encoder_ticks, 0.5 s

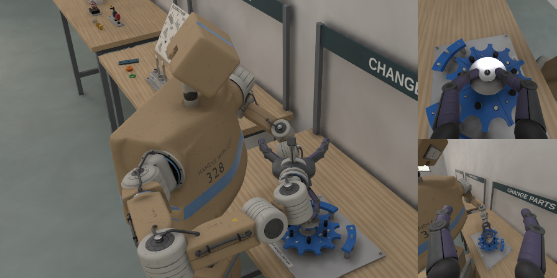R joints 106 56 -95 108 4 55 -167, 321 -86 638, -29 95 -7, 96 29 2, 126, tips 0 -74 146, 0 74 147. L joints -31 44 -1 116 -40 -12 116, 268 253 113, 47 -56 -68, -76 -65 1, 26, tips 0 21 145, 0 -21 146. Torso joints 734. Base. Camera 633 -1120 1365, -38 74 -55, 91 41 -7
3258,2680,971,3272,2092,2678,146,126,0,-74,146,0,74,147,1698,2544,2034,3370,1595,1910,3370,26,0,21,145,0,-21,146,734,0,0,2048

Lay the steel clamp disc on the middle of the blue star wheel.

3258,2680,971,3272,2092,2678,146,126,0,-74,146,0,74,147,1709,2531,2019,3339,1603,1918,3342,11,0,-10,129,0,25,117,734,0,0,2048
